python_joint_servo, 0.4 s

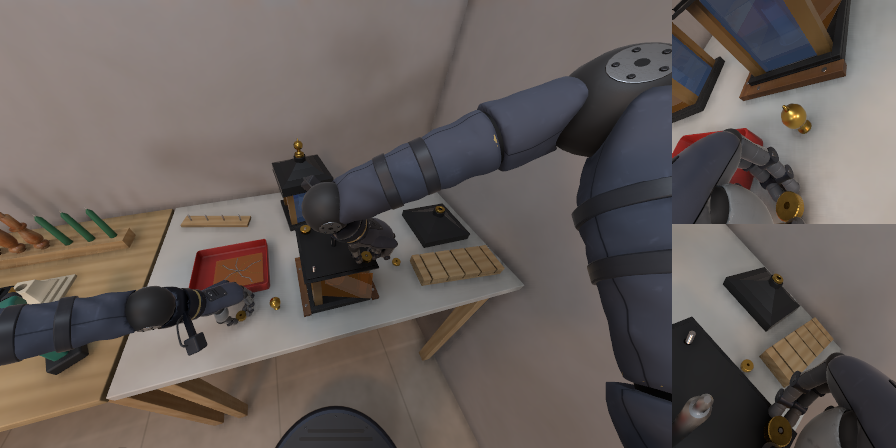R joints 117 10 -117 112 92 -94 155, 445 -68 180, 0 1 -100, 49 -87 -1, 20, tips 15 28 124, 23 63 126, 6 63 125, -10 42 59, -21 41 53. L joints 86 78 -124 130 39 -30 37, 379 244 15, 0 0 -100, -77 63 0, 19, tips 15 -29 124, 24 -63 126, 6 -64 125, -10 -43 56, -22 -42 51. Torso joints 696. Base. Head 0 45. Camera 132 0 590, 71 0 -70, 0 -100 0
right.servo_j([2.042, 0.172, -2.034, 1.958, 1.612, -1.648, 2.714])
right.gripper.move(0.020)
right.move_thumb(0.015, 0.028, 0.124)
right.move_index(0.023, 0.063, 0.126)
right.move_middle(0.006, 0.063, 0.125)
right.move_ring(-0.010, 0.042, 0.059)
right.move_little(-0.021, 0.041, 0.053)
left.servo_j([1.504, 1.369, -2.160, 2.276, 0.679, -0.517, 0.647])
left.gripper.move(0.019)
left.move_thumb(0.015, -0.029, 0.124)
left.move_index(0.024, -0.063, 0.126)
left.move_middle(0.006, -0.064, 0.125)
left.move_ring(-0.010, -0.043, 0.056)
left.move_little(-0.022, -0.042, 0.051)
torso.move(0.696)
base.move(0.000, 0.000, 0.000)
head.move(0.001, 0.782)

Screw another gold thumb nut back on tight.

right.servo_j([2.129, 0.013, -2.205, 1.698, 2.076, -1.608, 3.018])
right.gripper.move(0.004)
right.move_thumb(0.016, 0.038, 0.122)
right.move_index(0.023, 0.059, 0.124)
right.move_middle(0.006, 0.059, 0.123)
right.move_ring(-0.010, 0.043, 0.057)
left.servo_j([1.505, 1.374, -2.161, 2.277, 0.680, -0.515, 0.643])
left.gripper.move(0.004)
left.move_thumb(0.016, -0.038, 0.122)
left.move_index(0.023, -0.057, 0.124)
left.move_middle(0.006, -0.061, 0.124)
left.move_ring(-0.010, -0.043, 0.057)
left.move_little(-0.021, -0.041, 0.051)
head.move(0.002, 0.783)
